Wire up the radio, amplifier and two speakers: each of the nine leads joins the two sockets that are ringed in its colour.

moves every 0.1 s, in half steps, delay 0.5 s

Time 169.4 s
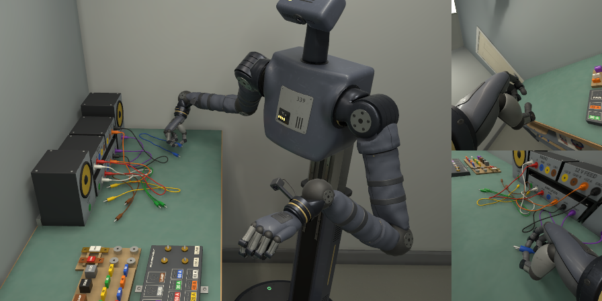C529 R453720660523588459411502454001t518534606i520556608m506543567r491540559l479540554e531670653 L515664429456582464563558552010t518470606i518435608m507457574r490460566l479461559e615685474

R466500458502566498500t502514493i503487492m500501499r499501499e516546421
R466500458502566498500t502515491i502486490r500502499e502548412
R466500458502564498500t503517490i500485490l500501500e485548401
R466498458502566498500
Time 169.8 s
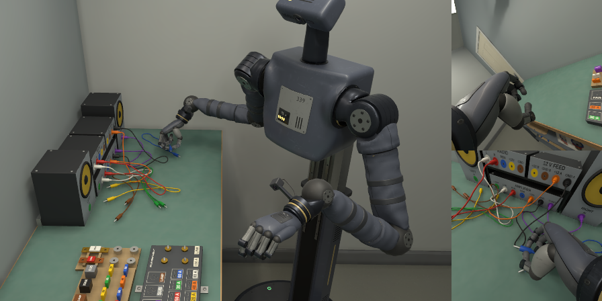C529 R445720651502589454400504502001t518534606i519556608m506544564r491541557l479540552e541677643 L514664429456582464563557552010t518470606i518435608m507457574r490460566l479461559e615685474

R466500458501566496500t502516491
R466500458499566496500e451528396
R466500458499566494500e453514426
R467502460499564494500e451508451
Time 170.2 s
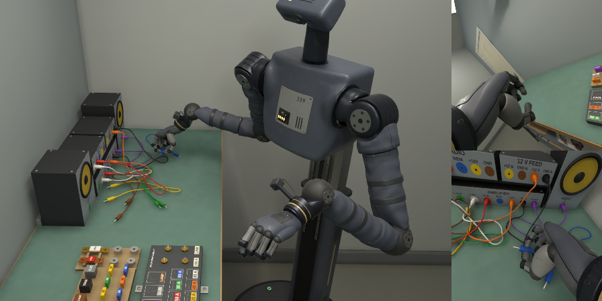C529 R438719643484589458410505544001t517534606i519556607m506545563r490542556l478541551e543685629 L514664429456582464563557552010t518470606i518435608m507457574r490460566l479461559e615685474

R465502460499564496500e443504465
R459502460499566496500e429500476
R447508462499558496500e415494494
R422522478500538498500e407488526
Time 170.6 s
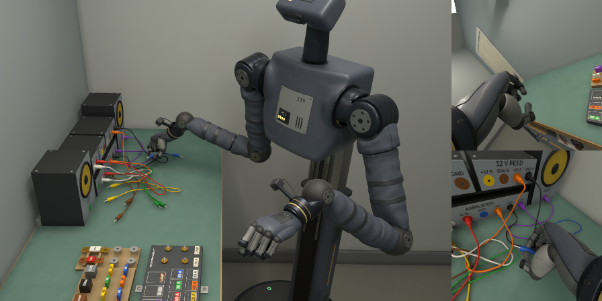C529 R429719634468590470442506581001t518534606i519556607m506545563r490543556l478542551e535693605 L514664429456582464563557552010t518470606i518435608m507457574r490460566l479461559e615685474

R410534493500518500500i503486491e409482544
R425532502t502515491e428482528
R451522502t502516491i503485491e455488508
R479508498
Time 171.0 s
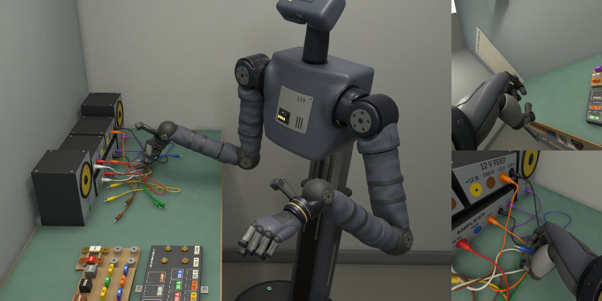C529 R420719624459591488492509599001t518534606i519556607m506545563r490543556l478542551e517694596 L515663429455582464563558552010t518470606i518435608m507457574r490460566l479461559e615684474

R496500499500500500500
Rt501511494i502489494
Rt501507496i501493496m500500499l500500499
hold
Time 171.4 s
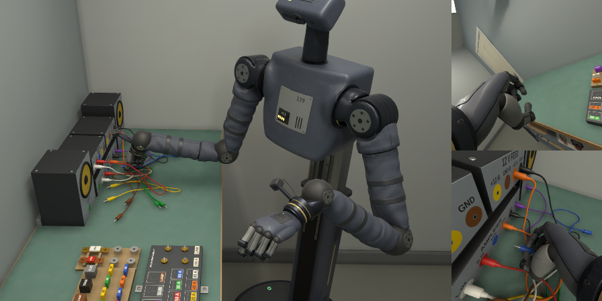C529 R403726623459591494505509599001t518534606i519556607m506545563r490543556l478542551e502690602 L514664429456582464563557552010t518470606i518435608m507457574r490460566l479461559e615685474

hold
Rm500500501l501500500
R498498498
R485500499500500498500
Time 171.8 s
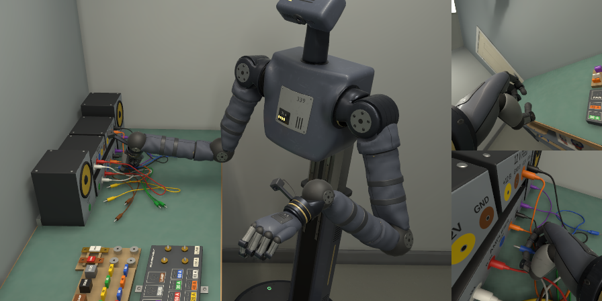C529 R401726623459591494505509600001t518534606i519556608m506545563r490543556l478542551e501690602 L515664429455582464563557552010t518470606i518435608m507457574r490460566l479461559e615685474

R476500501499502494500
R472498502501502494500
R476498501501502494500
R484498499
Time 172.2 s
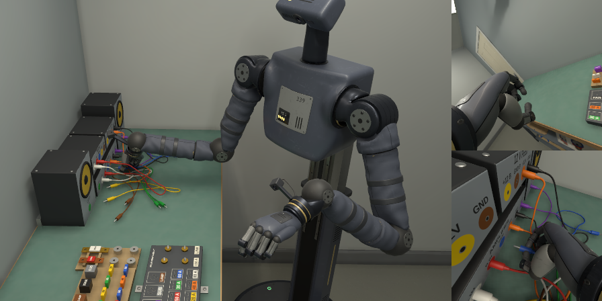C529 R401726623459591494505509599001t518534606i519556608m506545562r490543556l478542550e501690602 L514664429456582464563557552010t518470606i518435608m507457574r490460566l479461559e615685474

R490498500
R494500499
R494500499
hold
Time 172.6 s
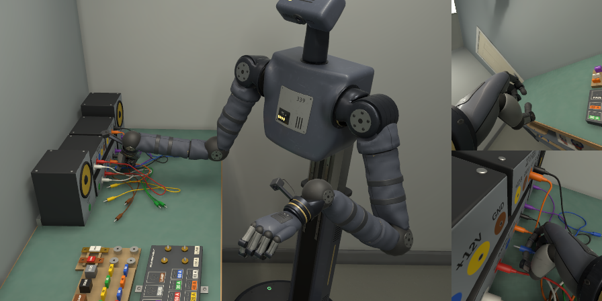C529 R396726623462592494506509599001t518534606i519556608m506545563r490543556l478542550e493687601 L514664429456582464563557552010t518470606i518435608m507457574r490460566l479461559e615685474

hold
hold
R492500502t501508496i502491494l500500501
R484500501t501512494i503487492
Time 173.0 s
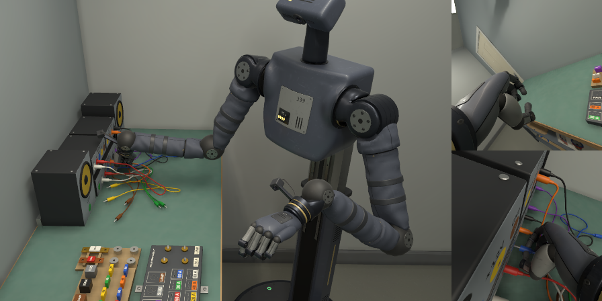C529 R394726623463593494507509599001t518534606i519556608m506545563r490543556l478542550e491686601 L515664429456582464563557552010t518470606i518435608m507457574r490460566l479461559e615685474

R480498500t502514493i503486491
R477498499t503517490i504483489
R477500499t503520488i504481486
R473498500t504522486i505479484
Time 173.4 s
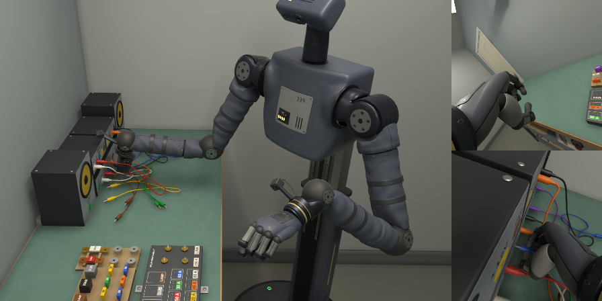C529 R393726623463593494507509599001t518534606i519556608m506545563r490543556l478542550e491686601 L515664429456582464563557552010t518470606i518435608m507457574r490460566l479461559e615685474

R471498500t506524484i506477481
R472500502t507526482i506475479
Ri506475480
R480498502t507526482
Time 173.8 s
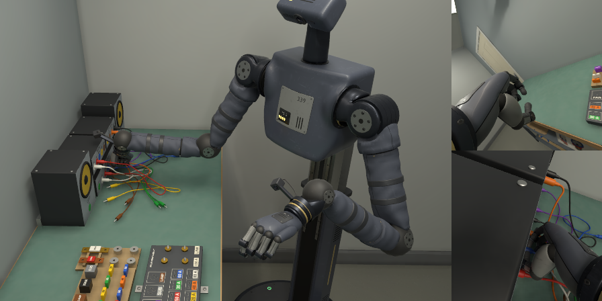C529 R391726623463593495507509599001t516535605i519556607m506545563r490543556l478542551e488684600 L515664429455582464563558552010t518470606i518435608m507457574r490460566l479461559e615685474

hold
hold
R494498501t504514492i503485491
R506500501500500500500t501500500i500499500
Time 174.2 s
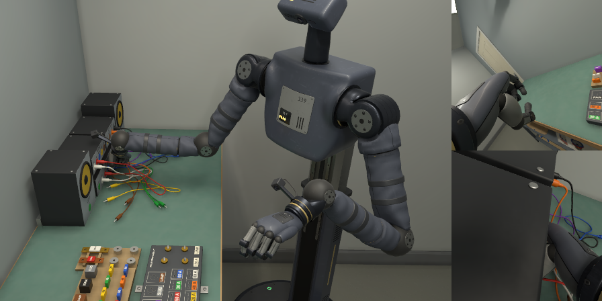C529 R389726623463593495507508599000t514536605i519556607m506545563r490543556l478542551e486684600 L515664428455582464563558552010t518470606i518435608m507457574r490460566l479461559e615685474

R506500501t500498500i500501500
R506498501t499497500i499502499
R518482500t499496499i499503499
R535462503500498500500t500494500i499506500m500499503r500499502l500499501
R563450507500492500500t502497500i499506500m500499507r500500504l501498505
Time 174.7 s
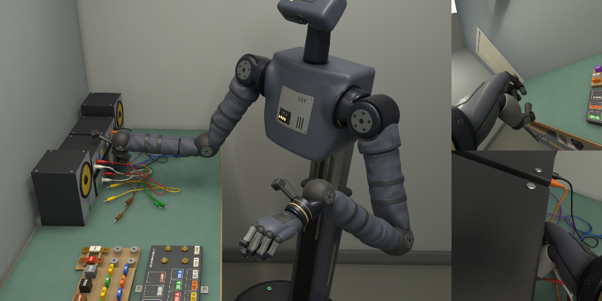C529 R390726623463593495507508599000t514536605i519557608m506545563r490543556l478542551e486684600 L515664429455582464563558552010t518470606i518435608m507457574r490460566l479461559e615685474

R582450511500482500500t503499501i500503500m500498507r500499504l500499503e579528536
R569468518500460498500i500501500m500500506r500497504l501498505
R544488525502440498500m500500505r500497504l501499504
R529498529503434497500t501500500r500499504
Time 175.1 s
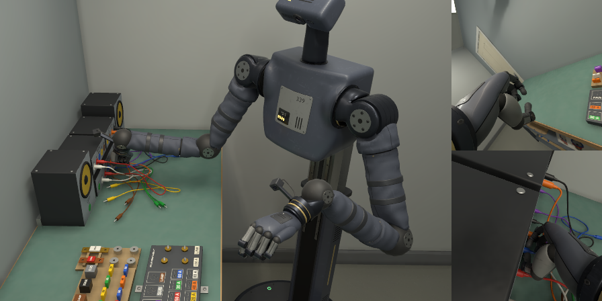C529 R392723623463593495507508599006t514532605i518560607m506545563r490543556l478542551e488685600 L514664429456582464563557552010t518470606i518435608m507457574r490460566l479461559e615685474

R526500527502432498500r500501503l500500502
R526498525502432500500r500500502e561476593
R528498525502432500500r500500502l500500501e555464597
R528498527502434500500e549456594
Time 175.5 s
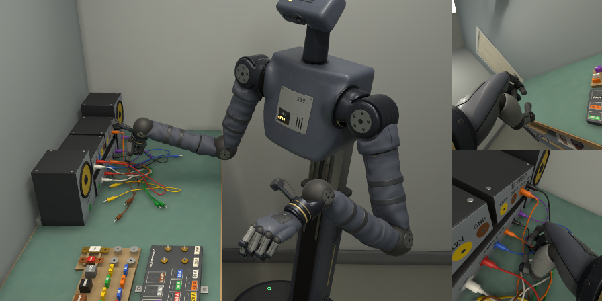C529 R408715626467593485479508597010t517530606i518565608m506543572r490540562l479539557e507690612 L515664429455582464563557552010t518470606i518435608m507457574r490460566l479461559e615685474

R528500527502434502500
R528500525502432502500
R526500525502432500500
R525500523502432500500
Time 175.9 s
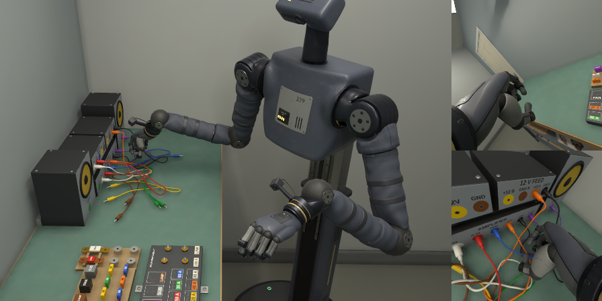C529 R414715632479594473434506575010t517529606i518565608m506543574r490540565l478539559e520685631 L514664429456582464563557552010t518470606i518435608m507457574r490460566l479461559e615685474

R527500523500432502500
R527498523500434502500e492454541
R525498523500434502500e483468526
R527498521500432502500
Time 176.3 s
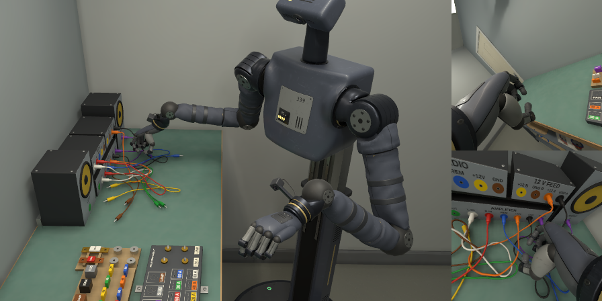C529 R420715636492595469408505539010t517529606i518565608m506543574r490540566l479539559e526677646 L514664429456582464563557552010t518470606i518435608m507457574r490460566l479461559e615685474

R527498521501432504500
R527500521501432504500
R527500521501432504500
R527498521500432502500
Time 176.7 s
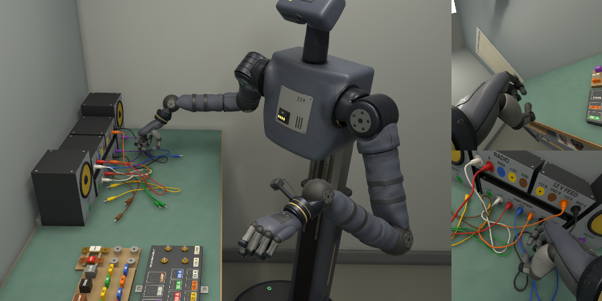C529 R427715642509595471401504484010t517529606i518565608m506543574r490540566l479539559e525662660 L515664429455582464563558552010t518470606i518435608m507457574r490460566l479461559e615685474

R527498521500432502500
R529500522501432504500
R529500522501432504500
R527500521500434502500
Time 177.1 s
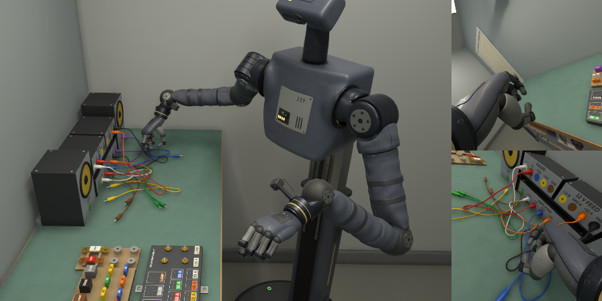C529 R434715647519596479422502438010t517529606i518565608m506543574r490540566l479539559e518658663 L514664429456582464563557552010t518470606i518435608m507457574r490460566l479461559e615685474

R525504519500438502500
R519518514500454500500
R512530508500474500500
R505524503500488500500
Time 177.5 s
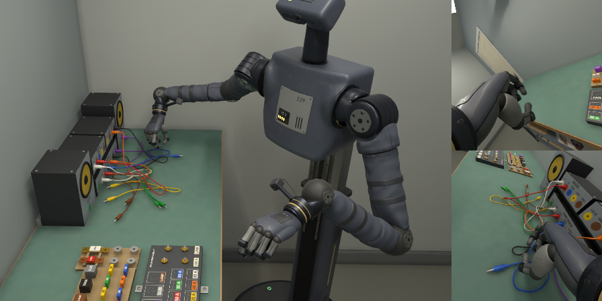C529 R440714652525596491463501407010t517529606i518565608m506543574r490540566l479539559e508653664 L514664429456582464563557552010t518470606i518435608m507457574r490460566l479461559e615685474

hold
hold
hold
R512512499
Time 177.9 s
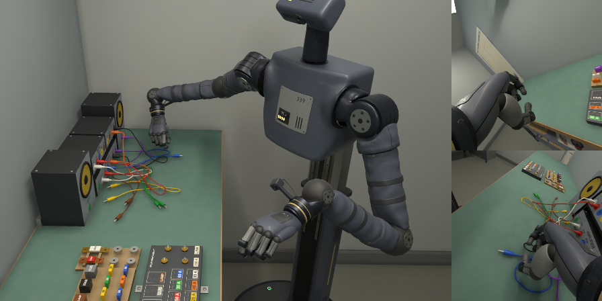C529 R444718656526597499496500400010t517529606i518565608m506543574r490540566l479539559e501651663 L514664429456582464563557552010t518470606i518435608m507457574r490460566l479461559e615685474

R522526499500498500500
R529538502
R531544502500496500500
R522542499
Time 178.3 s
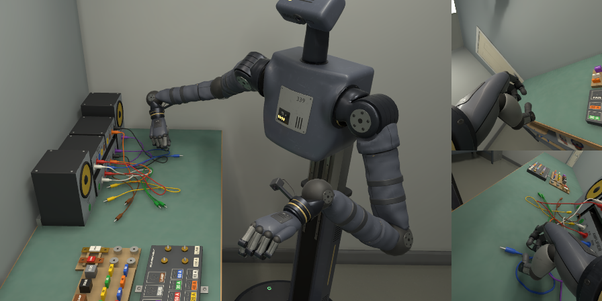C529 R444719656526597500498500400010t517529606i518565608m506543574r490540566l479539559e501651663 L514664429456582464563557552010t518470606i518435608m507457574r490460566l479461559e615685474

R512532499
R504518499
hold
Rt500500501
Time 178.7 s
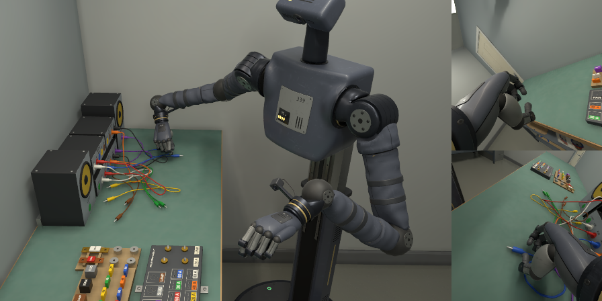C529 R450727656526597500500500400010t517529606i518565608m506543574r490540566l479539559e504655662 L514664429456582464563557552010t518470606i518435608m507457574r490460566l479461559e615685474

hold
Rt500504501i500496501
hold
Rt500505500i500495500
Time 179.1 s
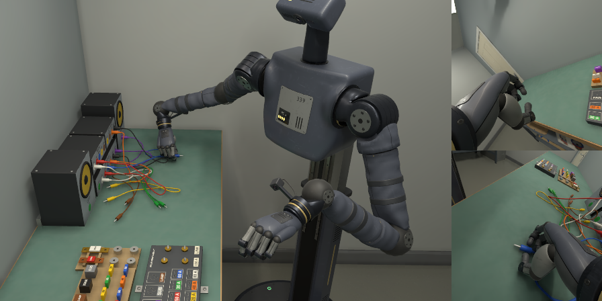C529 R452731656526597500501500400010t517530606i518565607m506543574r490540566l479539559e504656661 L515664429455582464563558552010t518470606i518435608m507457574r490460566l479461559e615685474

Ri501495500
Ri501495500
Ri501495500
Rt500498500i500499500
Rt500505497i501493496m500500499r500500499l500500499
Rt501512494i502488493m500500497r500500497l500500497
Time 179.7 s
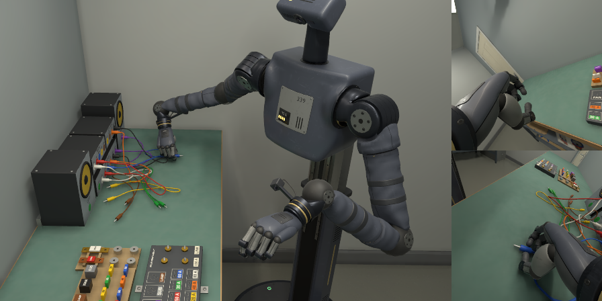C529 R452731656526597500501500400005t518533606i518561608m506543574r490540566l479539559e504656661 L515664428456582464563557552010t518470606i518435608m507457574r490460566l479461559e615685474

Rt502517491i503484490l501500497
Ri503485492m500500497r500500497
Rm500500497r500500497l501501498
R500498500m500500497l501500498
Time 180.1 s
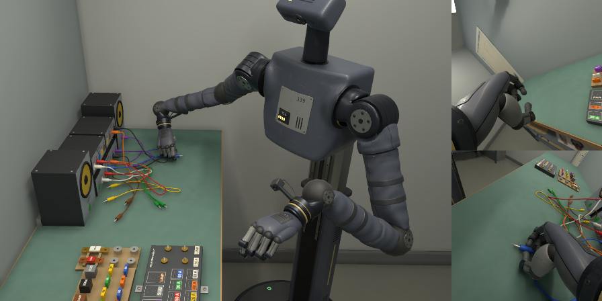C529 R452731656526597500501500400003t518533606i519559608m506543574r490540566l479539559e504656661 L515664428456582464563557552010t518470606i518435608m507457574r490460566l479461559e615685474

R500478500m500500497r500500497l500500498e509484512
R500454498500504500500t502514493i503486492m500500497r500500497l500500498
R493442487502522502500t501510496i502490495m500500497l500500498
R486446474504544501500t500507497i501492496m500500497r500501497l500501498
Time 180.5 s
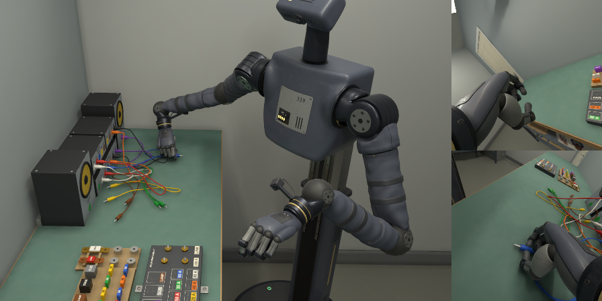C529 R452731656526597500501500400000t518535605i519557607m506543570r490540563l479539556e504656661 L515664429456582464563557552010t518470606i518435608m507457574r490460566l479461559e615685474

R481460467504558501500l500501498
R478476464504564501500t501508496i502491496m500501498
R478486462504566499500r499501499l500501499
R478486462504566499500m500501499
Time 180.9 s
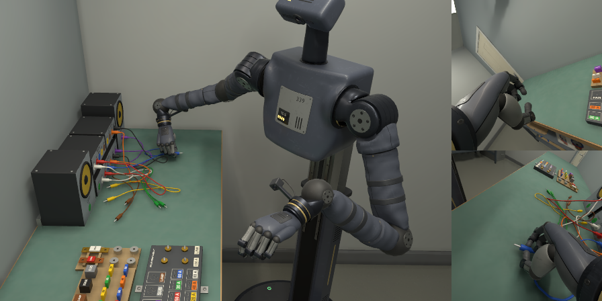C529 R451725656526597500497501400000t518535605i519557607m506544566r490540559l479540554e509653664 L514664429456582464563557552010t518470606i518435608m507457574r490460566l479461559e615685474

R478486462506568499500t501508497i501492496r499501499
R479486461505568497500t501508496i501491495r500502499e542504497
R479486461503566497500t501510495i501490494
R479486461503566497500t502512494i502488493
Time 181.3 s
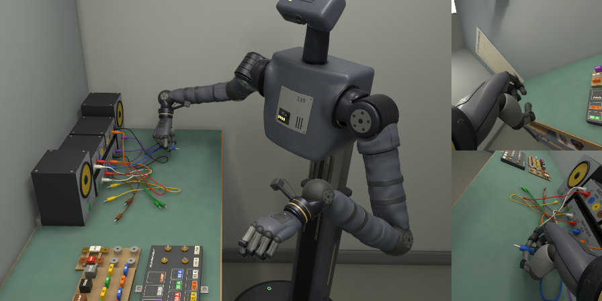C529 R448717649524597494461504408001t517535606i518557608m506544564r491541557l479541551e518655665 L515664429456582464563557552010t518470606i518435608m507457574r490460566l479461559e615685474

R479486459503568495500t502514493i503487492
R479486459503568493500t502515492i503486491
R479486459501566496500t502517491i503484490e498538472
R479486459501566496500e490548461
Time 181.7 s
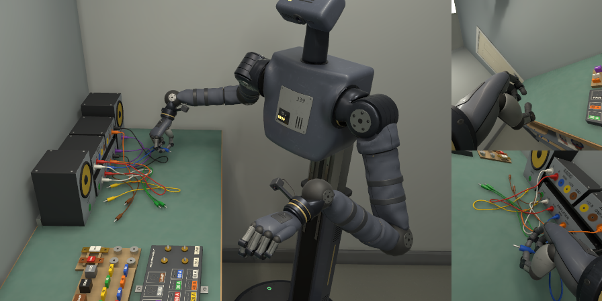C529 R442714640520597486418509444001t517535606i519557608m506545563r490543556l478542551e530657663 L515664429456582464563557552010t518470606i518435608m507457574r490460566l479461559e615685474

R477484460501568494500
R478484462501568494500
R478486462501568494500
R479486459501568494500
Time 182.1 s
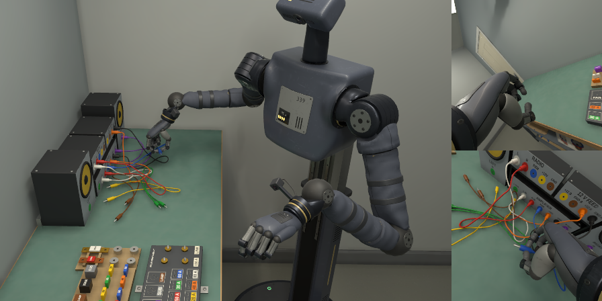C529 R437711631514597480401513490001t518535606i519557608m506545563r490543556l478542551e532662660 L515664429456582464563557552010t518470606i518435608m507457574r490460566l479461559e615685474

R479486459499566494500
R477484460497566495500
R477486460497566495500
R479486459497564495500
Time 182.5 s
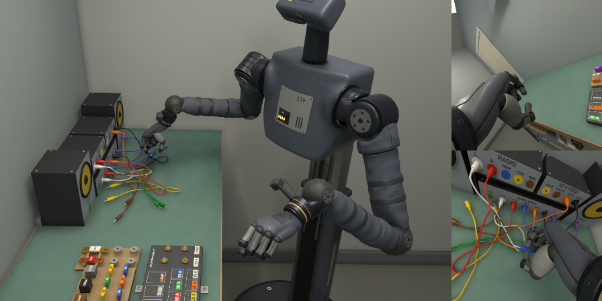C529 R432708622506596474409516539000t517535606i520557608m506545563r490543556l478542551e525673650 L515664429456582464563557552010t518470606i518435608m507457574r490460566l479461559e615685474

R485490468499548496500
R490494480500532498500t503514492i502486491
R493494487498524498500t503513493i501487492e474504475
R493494487498522498500t503508496i501492495m500501499e475504471
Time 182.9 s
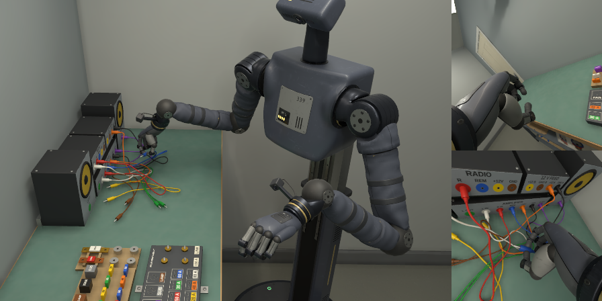C529 R427704613497596472441521578000t517535606i520556608m506545563r490543556l478542551e511682635 L515664429456582464563557552010t518470606i518435608m507457574r490460566l479461559e615685474

R487492488498524500500t502507497i501493496e488530398
R480496482498530498500e487538323
R465498469497540497500t501508496i501491495m500500501e460510321
R448498468499538496500t501510495i501490494e443482377
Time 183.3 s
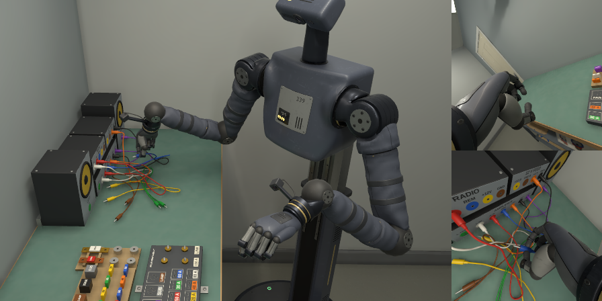C529 R424702607490596473468522592000t517535606i519556608m506545563r490543556l478542551e504684627 L514664428456582464563557552010t518470606i518435608m507457574r490460566l479461559e615685474

R444502485500522498500t501512494i501488493
R455504501t502508496i501492495
R479502507t501509496i501491495
R496500501
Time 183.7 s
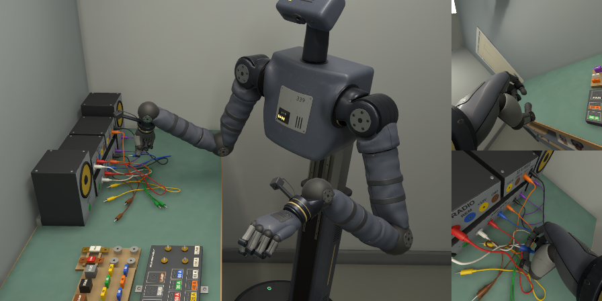C529 R420701603485595473491526596002t518535606i520557608m506546562r490543556l478542551e497689596 L515663429456582463563558552010t518470606i518435608m507457574r490460566l479461559e615685474

Rt501507497i501492496
hold
hold
hold
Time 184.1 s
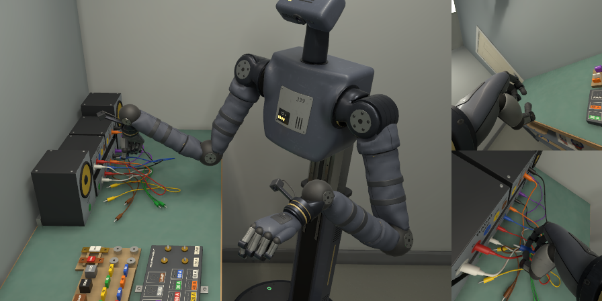C529 R410701600482595475505526596001t518535606i519557608m506546563r490543556l478542551e489685589 L514664428456582464563557552010t518470606i518435608m507457574r490460566l479461559e615685474

R498500502
R498500502
hold
hold
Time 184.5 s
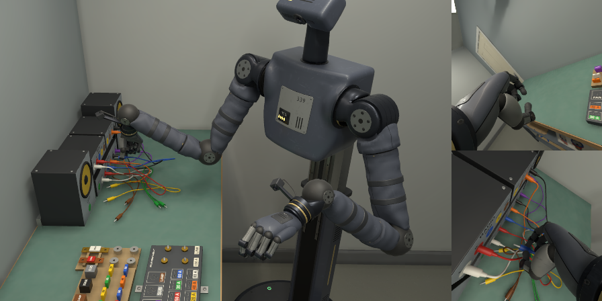C529 R409701600482595475504526596002t518535606i518557608m506546563r490543556l478542551e489685589 L515664428456582464563557552010t518470606i518435608m507457574r490460566l479461559e615685474

hold
R488500501501502504500
R471500500500502508500
R459498501500502510500
